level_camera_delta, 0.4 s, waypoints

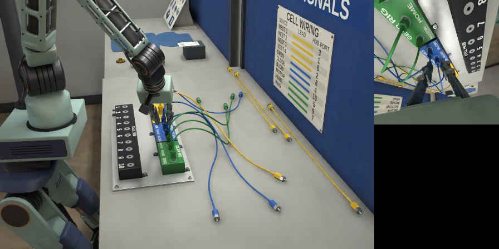R -95 583 1199, 6 86 51, -100 2 9, 27. Base. Camera 687, -1 45 89, 100 3 0

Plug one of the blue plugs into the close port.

R526429470491498495513 B500500500
